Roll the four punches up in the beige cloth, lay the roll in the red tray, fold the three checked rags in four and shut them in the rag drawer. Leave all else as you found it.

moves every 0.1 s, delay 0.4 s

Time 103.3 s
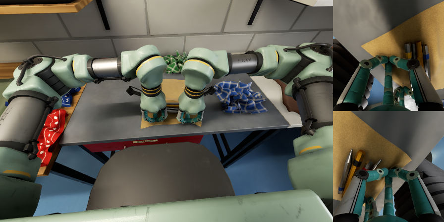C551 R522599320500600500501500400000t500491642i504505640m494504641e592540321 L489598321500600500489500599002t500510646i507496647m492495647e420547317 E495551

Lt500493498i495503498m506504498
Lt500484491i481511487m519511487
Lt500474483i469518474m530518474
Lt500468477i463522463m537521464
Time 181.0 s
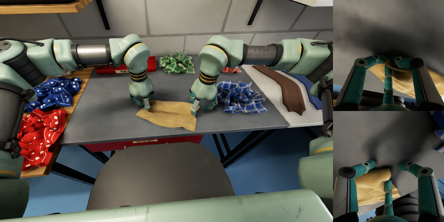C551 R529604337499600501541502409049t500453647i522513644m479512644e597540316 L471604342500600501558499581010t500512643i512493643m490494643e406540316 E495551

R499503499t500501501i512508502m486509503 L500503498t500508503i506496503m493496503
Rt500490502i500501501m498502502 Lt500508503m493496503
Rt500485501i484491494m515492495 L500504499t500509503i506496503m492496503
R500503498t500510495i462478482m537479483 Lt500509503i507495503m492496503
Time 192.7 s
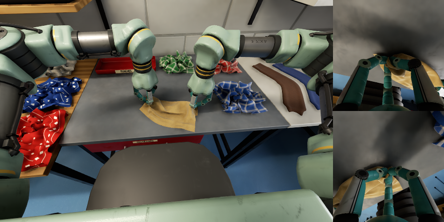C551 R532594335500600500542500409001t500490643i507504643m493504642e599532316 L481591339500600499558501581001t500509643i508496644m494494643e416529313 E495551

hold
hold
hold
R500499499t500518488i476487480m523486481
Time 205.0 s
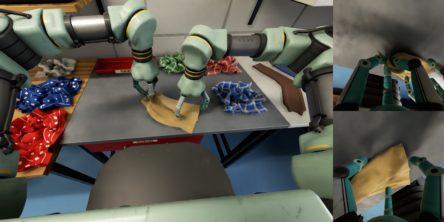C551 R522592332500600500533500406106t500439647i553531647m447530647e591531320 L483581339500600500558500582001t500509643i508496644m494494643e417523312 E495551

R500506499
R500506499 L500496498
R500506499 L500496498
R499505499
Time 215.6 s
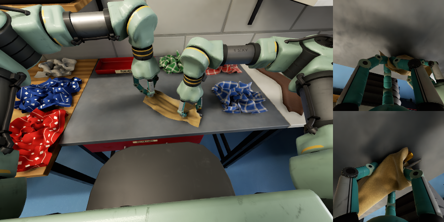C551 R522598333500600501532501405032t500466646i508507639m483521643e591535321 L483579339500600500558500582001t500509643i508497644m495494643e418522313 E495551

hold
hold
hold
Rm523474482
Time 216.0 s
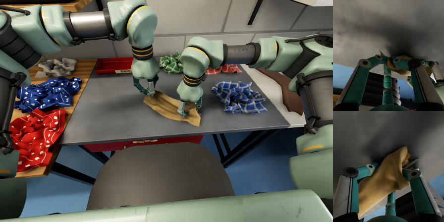C551 R522598333500600501532501405027t500467646i504504637m484521643e591535321 L483579339500600500558500582001t500509643i508497644m495494643e418522313 E495551

hold
hold
hold
L498503499
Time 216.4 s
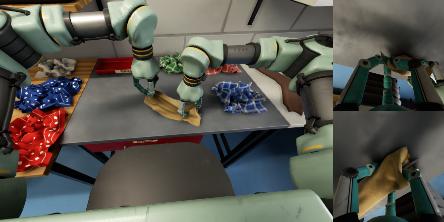C551 R522598333500600501532501405027t500467646i504504636m485521644e591535321 L483579339500600500558500582001t500509643i508497644m495494643e418522313 E495551

L497507499
L496511499
L496512499
L496513499
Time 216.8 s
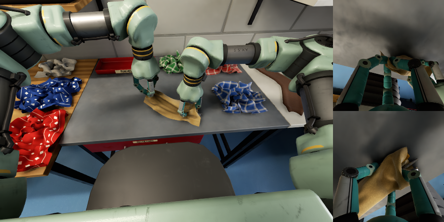C551 R522598333500600501532501405026t500467646i503503636m485521644e591535321 L483579339500600500558500582001t500509643i508497644m495494643e418522313 E495551

L496513499
L497512499
Ri491493494 L498511499
L498511499
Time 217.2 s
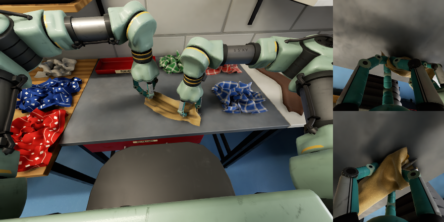C551 R522598333500600501532501405025t500467646i502503635m485521644e591535321 L482583339500600500558500582001t500509643i508497644m495494643e417525313 E495551

L498511499
L499510499
L499509499
L499509499
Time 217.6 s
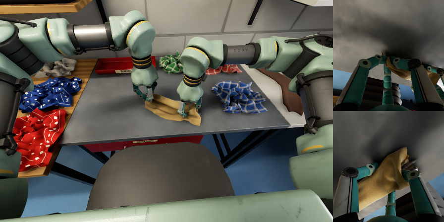C551 R522598333500600501532501405025t500467646i502503635m485521643e591535321 L481587339500600500558500582001t500509643i508497644m495494643e416527313 E495551

L499509499
L499509499
L500508499
L500508499
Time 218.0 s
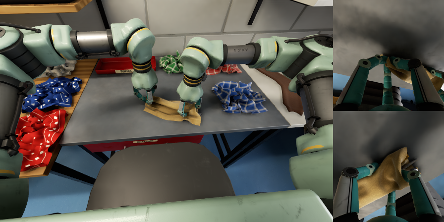C551 R522598333500600501532501405025t500467646i502503635m485521643e591535321 L481591339500600500558500582001t500509643i508497644m495494643e415530313 E495551

L500507499
hold
hold
hold
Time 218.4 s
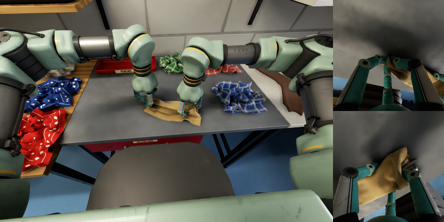C551 R522598333500600501532501405025t500467646i502503635m485521643e591535321 L481594339500600500558500582001t500509643i508497644m495494643e415532314 E495551

hold
R500500498t500532487m524476482
R501498497t500527490i497496499m519479487
R501497497498500499500t500514497i511505507m505487497
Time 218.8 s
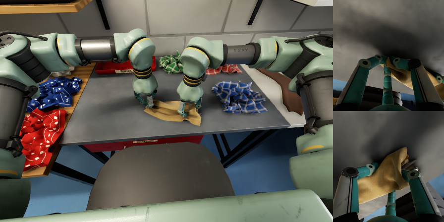C551 R522598333500600501532501405025t500467646i502503635m485521643e591535321 L481596339500600500558500582001t500509643i508497644m495494643e415533314 E495551

Rt500502500i524512510m490495502 L499500499500500501500
R500498498t500497500i530516510m483499503
Rt500496500i533517509m482498502
Rt500496500i526514504m484496501
Rt500498500i517510501m489496500
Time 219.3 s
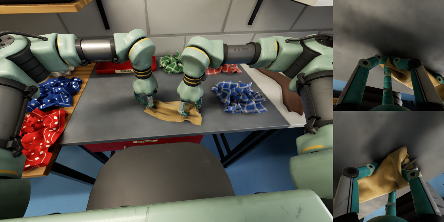C551 R522598332500600500533500405027t500467647i503503637m486522644e591535321 L481596339500600500558500582001t500509643i508497644m495494643e415533314 E495551

Rt500500499m493496500
R500498499t500506499i493497499m506496499
Rt500515496i475487494m522490494
Rt500525491i462479486m534484486
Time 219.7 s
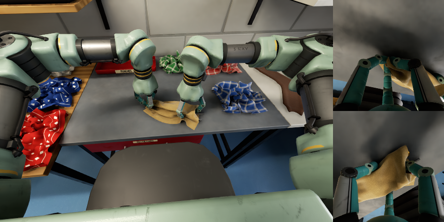C551 R522598332501600499533499405064t500463647i538521647m466520647e591535321 L481596339499600500558500582001t500509643i508497644m495494643e416532314 E495551

Rt500526489i465480484m534482483
Rt500523491i478486490m525483487
Rt500509497i497497500m509491496
R502504499499500500500t500491504i513511508m491500505
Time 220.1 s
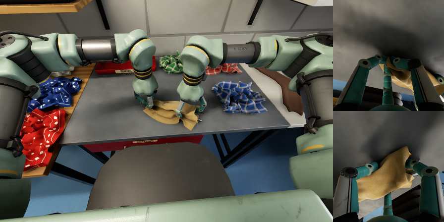C551 R522598332501600499533499405052t500467646i530518645m471518645e591535321 L481596339499600500558500582001t500509643i508497644m495494643e416532314 E495551

Rt500482505i524517510m481505507
Rt500481504i524517508m480508506
Rt500488502i523516507m478508506
R501506498t500478502i496500502m504495501 L500499500
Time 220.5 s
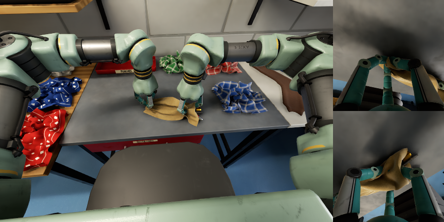C551 R522596332500600500532500405017t500480641i510502637m486514640e591534321 L481596339500600500558500582001t500509643i508497644m495494643e416533314 E495551

Rt500494501i479490494m527482489
Rt500513497i467483484m542475476
Rt500522495i472486486m533480480
Rt500504500i528520509m477513506
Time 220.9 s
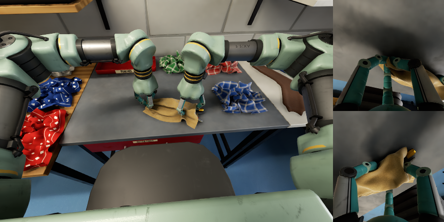C551 R516601335500600499532500405054t500460647i524512642m467520647e585539323 L475601341500600500558500581001t500509643i508497644m495494643e410538317 E495551

Ri537529511m471516506
Ri544535510m467516505
Ri533526504m487507501
Rt500497500i524520500m499500500
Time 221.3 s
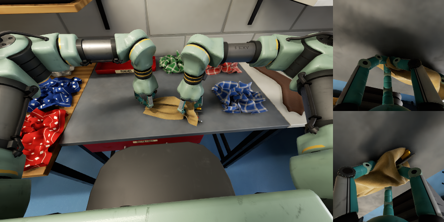C551 R522597332500600499533499405025t500463645i506493635m488509641e591534321 L481596339499600500558500582001t500509643i508497644m495494643e416532314 E495551

Rm505497500
Rt500495500i510508500m501499500
R502501498i502501501
Rt500495500m497502500
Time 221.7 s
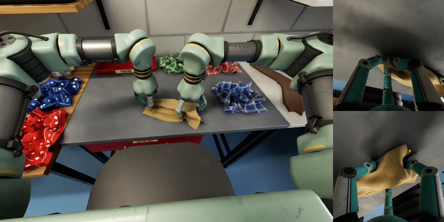C551 R522597332501600499533499405076t500460647i544526646m459524647e591534321 L481596339500600500558500582001t500509643i508497644m495494643e416532314 E495551

R503500499i495495501
R503500499t500495500i495495501m496503500
R503500500i493493501
R503500499t500495500i495493501m495503500
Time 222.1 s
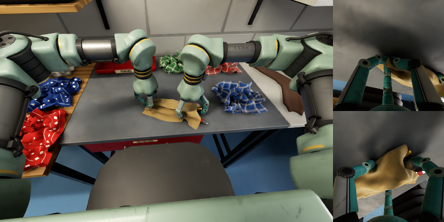C551 R522597332501600499532499405088t500455647i556536645m461522647e591534320 L481596339500600500558500582001t500509643i508497644m495494643e416532314 E495551

R503500500i494493501 L500499499
R503501499t500495500i496495501m495503500
R503501499i496495501
R504501499t500495500i498497501m495503500
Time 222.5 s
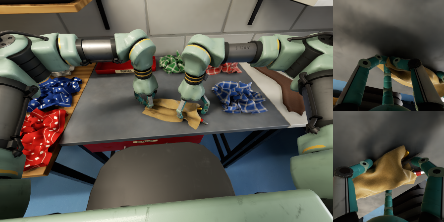C551 R523597332501600499532499405091t500450647i553533646m458525647e592534320 L481596339499600500558500582001t500509643i508497644m495494643e416532314 E495551

R504501500
R505500500t500498500i498498501m498501500
R505499500
R507498499t500501499
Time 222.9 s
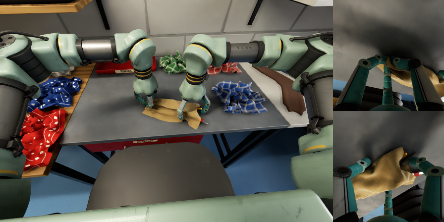C551 R524597332501600499532499405096t500445647i550529646m453527647e593534320 L481596339500600500558500582001t500509643i508497644m495494643e416532314 E495551

R509495499m501499500
R510492499t500502500m502498500
R512489499t500504500i494497500m505497500
R513486499t500510500i487493499m512493500
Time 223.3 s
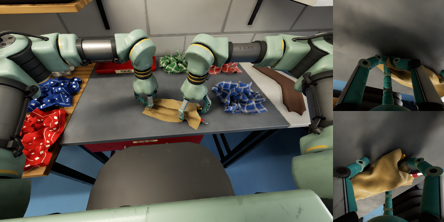C551 R526597332501600499532499405097t500443647i548527647m450529647e594534319 L481596339500600500558500582001t500509643i508497644m495494643e416532314 E495551

R515484499t500518498i477488496m521488497
R516483499t500499500i503502500m500501500
R517483499t500494500m493504500
R516483500t500491501
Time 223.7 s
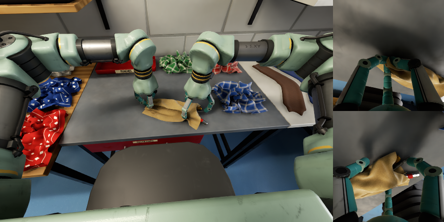C551 R529595332500600499533499405090t500446647i545525647m453527647e598533317 L481596339499600500558500582001t500509643i508497644m495494643e416532314 E495551

R511487499
R506492499
hold
hold
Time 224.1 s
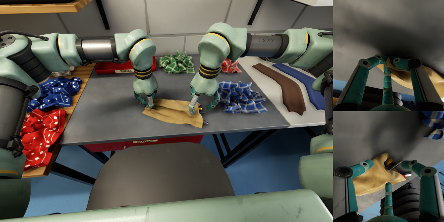C551 R535590332500600499533499405083t500449646i542524647m458524647e603529313 L481596339499600500558500582001t500509643i508497644m495494643e416532314 E495551

hold
hold
hold
hold
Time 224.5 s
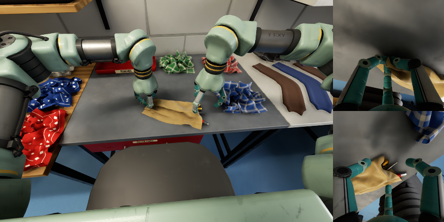C551 R537587332500600499533499405088t500448647i545526647m455526647e604528312 L481596339499600500558500582001t500509643i508497644m495494643e415532314 E495551

hold
hold
hold
hold
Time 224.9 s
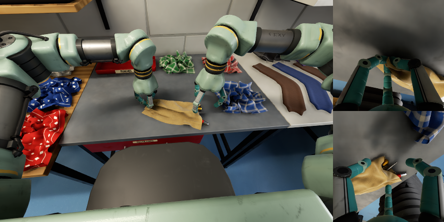C551 R537587332500600499533499405088t500448647i545526647m455526647e604528312 L481596339499600500558500582001t500509643i508497644m495494643e415532314 E495551

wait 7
Rt500504500i497498500m504498500 L498499499t500479487i473514477m524517478
R499498499501500500500t500509500i492496500m508496500 L496499499500501499500t500486492i480510485m517513486
Rt500503500i496498500m505498500 L495499499t500502499i497500497m500503498
Rt500512498i485492497m515491497 L495500499t500509503i507495502m490497503
Rt500505500i496497500m504497500 L496500499t500517503i515490503m482493504
R500498498t500505500i496497500m504497500 L496500499t500512503i512491504m485493504
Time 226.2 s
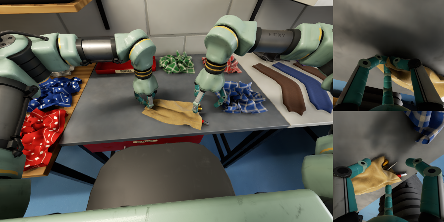C551 R537587332500600499533499405085t500450647i544525647m456525647e604528312 L481596339499600500558500582001t500509643i508497644m495494643e415532314 E495551

Rt500502500i497498500m503498500 L496499499t500512501i512492502m487493502
R499497498500501500500t500508499i489494498m511494498 L496499499t500503500i504497500m496498500
R498497498t500503500i496498500m503498500 L496499499t500506500i506497500m494497500
R498497497500502500500t500509499i490495498m509495498 L496499499t500503500i503498500m497498500
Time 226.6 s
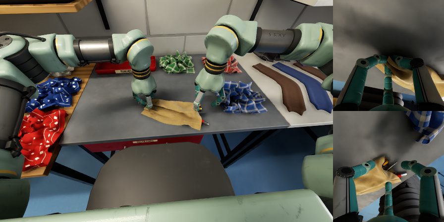C551 R537587332500600500533500405063t500460646i534520646m467519646e604528312 L479597339500600500558500581023t500521646i517491646m484491646e414533313 E495551

R498498497t500499501i504502501m496503502 Lt500506500i506497500m494496500
R498498497500502500500t500500501i503502501m497502501 L497499499t500503500i503498500m497498500
R498498497500503500500t500497501 L497499498t500506500i506497500m495497500
R498498496t500501500i501501500m499500500 L496499499t500503500i503498500m497498500
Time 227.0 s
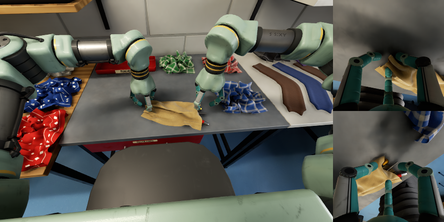C551 R537587332500600500532500405050t500465646i528516646m472516645e604528312 L478597339500600500558500581041t500529647i525486647m475486647e413533313 E495551

R498498496500503500500t500501500 Lt500506500i506497500m494497500
R497498496500503499500 L497498499t500503500i503498500m497498500
R497498496500504499500t500505499i494497499m506497499 Lt500507500i506497500m494497500
R497498496500504500500t500502500i498499500m502499500 L497499499t500503500i503498500m497498500
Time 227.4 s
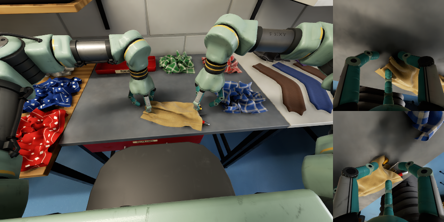C551 R536586331500600500529500404053t500465647i530517646m470517646e604528312 L477597339500600500558500581053t500535647i530483647m470483647e412533313 E495551

R497498496501504500500t500505499i495497499m505497499 Lt500506500i506497500m494497500
R496498495500504500500t500510497i489493496m512493496 L498499499t500503500i503498500m497498500
R496498495500504500500t500502500i498499500m502499500 Lt500507500i506497500m494497500
R495498495500504500500t500505499i494496499m506496499 L499498498t500503500i503498500m497498500
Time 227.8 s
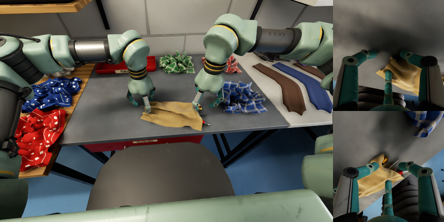C551 R535586330500600500526499403047t500468646i527516646m473516646e603528313 L476597339500600500558500581065t500541647i535480647m465480647e411533312 E495551

R495498494500505500500t500495502i506503503m494503503 L500496497500499500500i502499500
R493498493500505500500i504502502m496503502 L501493496500497500500t500499500i499501500m501501500
R491499491500506500500 L502488494500495500500t500495499i493504499m507504499
R489499490500507500500t500499500 L503484492500492500500t500497500i497502500m503502500
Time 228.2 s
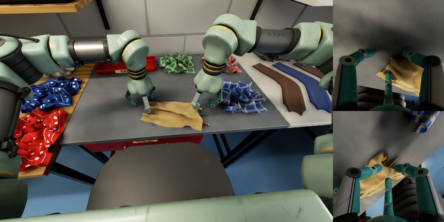C551 R534586329500600500521500402033t500474645i521512644m479512644e602528313 L476597339500600500558500581076t500546647i540477647m460477647e411533312 E495551

R487499489500508500500m499500500 L504480490500490500500t500494499i493504499m507504499
R486498488500509500500 L505479488500489500500t500487498i485508497m515508497
R487499488500508500500 L506481488501490500500t500498500i497501500m503501500
R488499488500508500500 L506485487500490500500t500494500i492504499m508504499
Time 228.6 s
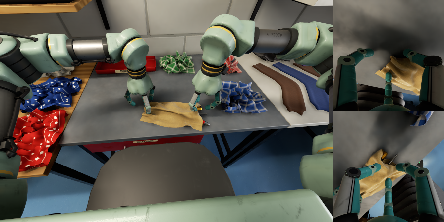C551 R532586327500600500515500401042t500471646i525514646m475515647e601529314 L476595338500600500556500583071t500544646i537479646m462479647e411531312 E495551

R490499489500508500500 L507490488500491500500t500503502i505497502m495497502
R491499490500507500500 L509492488500491500500t500498501i502499501m498499501
R492499491500507500500 L511495488500492500500
R493499491500506500500 L513496488500492500500t500496500i498501500m502501500
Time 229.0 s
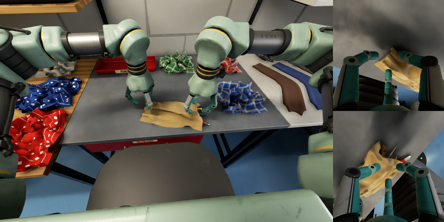C551 R528586324500600500506500400042t500471646i525514646m475514647e597529317 L478589334500600500545500589053t500537646i529483645m471483646e412528312 E495551

R494498491500506500500 L514497488500492500500t500495498i493504498m508505498
R494498491500506500500 L516497488500492500500t500497500i498502500m503502500
R495499492500506500500 L518497487500493500500t500496499i496503499m504503499
R496499492500505500500 L518498488500493500500t500487496i485509494m514508494
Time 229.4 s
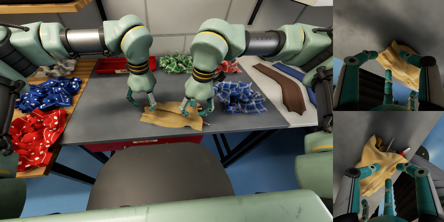C551 R525586321500600500497500400042t500471646i525514646m475514647e595530318 L481586331500600500536500593055t500536647i531482646m469482647e414528312 E495551

R497499494500504500500 L513498491t500498500i498501500m503502500
Lt500492498i489506497m512507496
Lt500506503i508495504m492496504
hold
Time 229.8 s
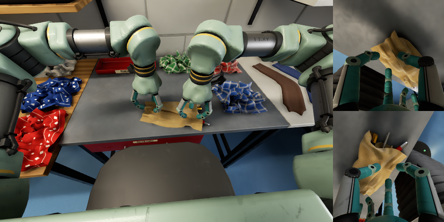C551 R523586318500600500491500400042t500471646i525514646m475514647e593530319 L487586327500600500528500596044t500530646i526485646m474485646e418528314 E495551

hold
Lm496497501
R500499499500504500500 L499500498500496500500
R499500498500511500500 L499500496500489500500
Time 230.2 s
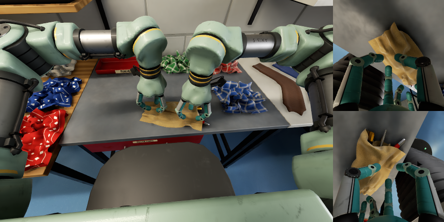C551 R523586317500600500488500401042t500471646i525514646m475514647e592530319 L489586325500600500525500597032t500526645i520488645m480489645e420528315 E495551

R499501497501518500500 L498501494500482500500
R498501496501522500500 L498501493500478500500
R498501496501524500500 L498502493500477500500i499500500e497511501
R498501496500523500500 L498502493500477500500e497511501
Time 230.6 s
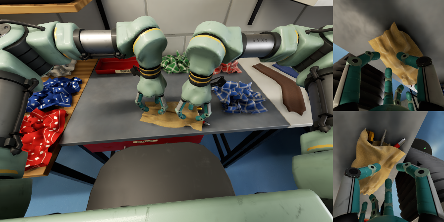C551 R523586317500600499486500401042t500471646i525514646m475514647e592531319 L489586325500600500523500597044t500530647i526485647m474485647e420528315 E495551

R498502497500523500500 L498502493500478500500e497511501
R498502497500522500500 L498501493500478500500e497510501
R498502497500522500500 L498502493500479500500
R499502497500521500500 L498502494500480500500
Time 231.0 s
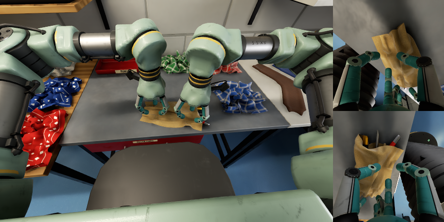C551 R522586316500600500462500407042t500471646i525514646m475514647e592533320 L489587323500600500499500600044t500530647i526485647m474485647e419531315 E495551

R499502497500520500500 L498503494500481500500m501501500
R499502497500518500500 L498503494500482500500
R499502497500517500500 L498502494500483500500
R499503497500516500500 L499502495500484500500
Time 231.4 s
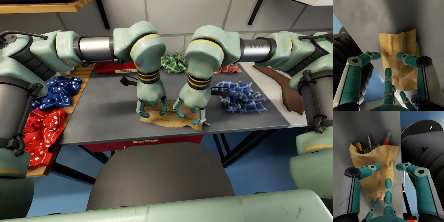C551 R522587316500600500440500420042t500471646i525514646m475514647e591535321 L488587322500600500474500597044t500530647i525485647m474485647e418534315 E495551

R499503498500516500500 L499503495500485500500
R499503498500514500500 L499503495500486500500
R499503498500513500500 L499503495500488500500t500499500i500501500
R499503497500512500500 L498503496500489500500
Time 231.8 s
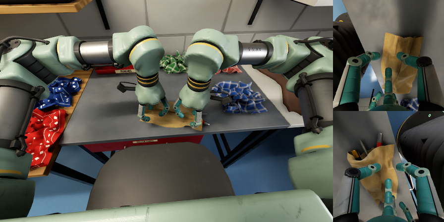C551 R522589315500600500425500434042t500471646i525514646m475514647e591538321 L487589320500600500455500589043t500530647i525485647m475486647e418536315 E495551

R499503497500511500500 L499503496500490500500
R499503498500509500500 L499504497500491500500
R499503498500508499500 L499504497500492500500
R499504499500506499500 L499504497500493500500
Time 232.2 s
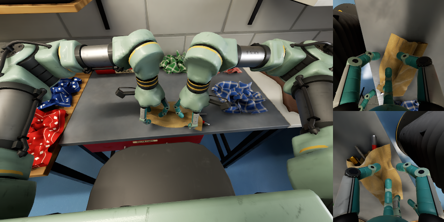C551 R522590315500600500415500447042t500471646i525514646m475514647e590540321 L487590319500600500442500581043t500529647i526485647m475486647e418539315 E495551

R499504498500505500500 L499503497500495500500
R499504499500504500500 L499503498500496500500
R500503499 L500503498
R500503499 L500504499
